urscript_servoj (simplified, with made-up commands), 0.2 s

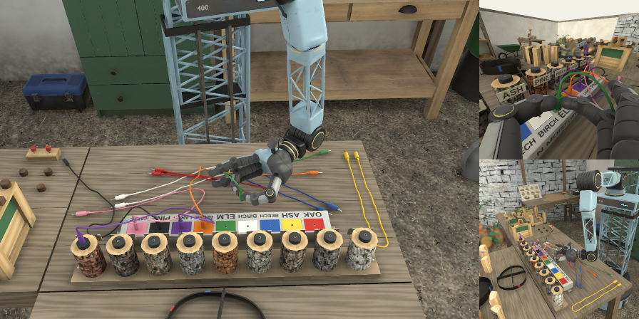R joints -9 77 8 104 72 -87 90, 702 -91 919, 47 -86 -19, -88 -47 -3, 4, tips 0 -15 157, 30 96 175, 0 12 160, -30 104 173. Torso joints 717. Camera 1418 -291 1751, -70 19 -69, 28 96 -1
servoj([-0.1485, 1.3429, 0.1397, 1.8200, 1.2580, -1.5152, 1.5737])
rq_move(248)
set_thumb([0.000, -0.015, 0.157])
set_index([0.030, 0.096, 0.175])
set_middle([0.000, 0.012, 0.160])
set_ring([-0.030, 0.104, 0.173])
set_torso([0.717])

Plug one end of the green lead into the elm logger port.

servoj([-0.1308, 1.4072, 0.0736, 1.7236, 1.2156, -1.5124, 1.5286])
rq_move(255)
set_thumb([0.000, -0.006, 0.152])
set_index([0.030, 0.104, 0.171])
set_middle([0.000, -0.004, 0.151])
set_ring([-0.030, 0.113, 0.167])
